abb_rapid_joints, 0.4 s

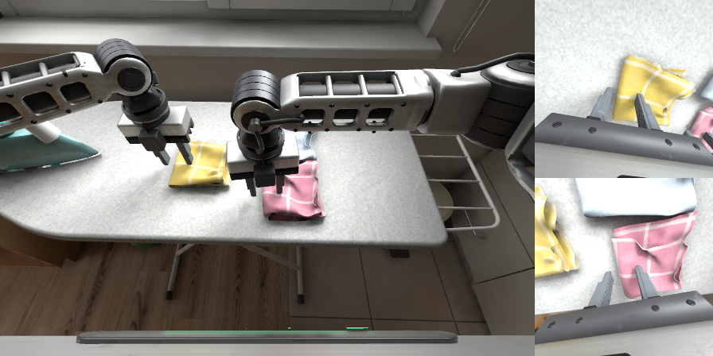R joints 72 14 -92 100 -108 90 -98, 360 2 908, 0 -5 -100, 9 -99 5, 39. L joints 67 46 -81 102 75 -83 53, 433 189 908, 0 -6 -100, -3 -100 6, 40. Torso joints 475. Base. Head 0 57. Camera 110 0 1334, 54 0 -84, 0 -100 0
T_ROB_R: MoveAbsJ [72.5,13.8,-92.4,100.5,-107.9,89.5,-97.6], vmax, fine, tool0;
T_ROB_R: g_MoveTo 39.4;
T_ROB_L: MoveAbsJ [66.7,46.5,-80.8,102.1,74.6,-82.9,53.3], vmax, fine, tool0;
T_ROB_L: g_MoveTo 39.7;
Set_torso [474.9];
Set_base [0.0,0.0,0.0];
Set_head [0.0,57.3];

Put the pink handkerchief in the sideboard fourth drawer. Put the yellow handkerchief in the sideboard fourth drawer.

T_ROB_R: MoveAbsJ [72.0,13.7,-92.8,100.1,-108.4,89.0,-97.7], vmax, fine, tool0;
T_ROB_L: MoveAbsJ [66.3,46.4,-81.0,101.6,74.3,-82.5,53.1], vmax, fine, tool0;
Set_head [0.0,57.2];
